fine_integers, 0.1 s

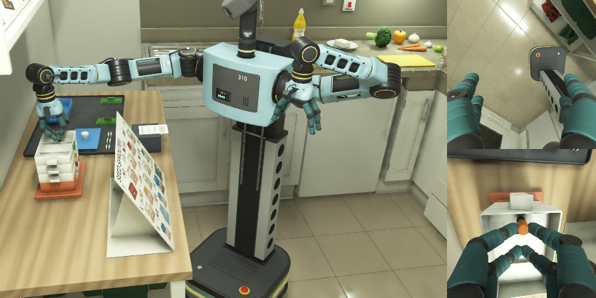R 564 -438 164, -8 7 -99, -68 72 10, 10, tips 19 -11 130, 19 15 130, -19 5 130, -19 -5 130. L 260 309 325, 0 0 -100, -8 -100 0, 112, tips 19 66 131, 19 -66 131, -19 -66 131, -19 66 131. Base. Camera 1446 802 927, -74 -46 -49, -55 83 4
56390,-43844,16431,11423,-28737,-1445,957,1856,-1053,13019,1857,1523,13039,-1857,537,12980,-1857,-499,12974,26034,30942,32491,-31381,1270,51,11170,1857,6609,13105,1857,-6612,13102,-1857,-6611,13102,-1857,6612,13102,0,0,0

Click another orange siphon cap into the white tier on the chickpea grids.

56392,-43829,15660,11446,-28743,-1483,0,1856,270,12415,1857,-955,11754,-1857,-1512,11761,-1857,1451,11772,26036,30933,32492,-31374,1271,35,11170,1857,6610,13104,1857,-6612,13102,-1857,-6611,13102,-1857,6612,13102,7,11,1
